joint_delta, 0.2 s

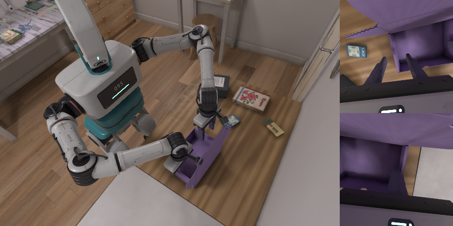R joints 100 17 -105 81 -78 80 -118, 506 -64 844, -1 0 -100, -1 -100 0, 0. L joints 110 27 -111 86 -72 81 -130, 510 137 896, 1 2 -100, -9 -100 -2, 62. Torso joints 280. Base. Camera 739 -297 1728, -43 41 -81, 78 62 -10

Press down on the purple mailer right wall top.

L497505502496508498530500 B500500500
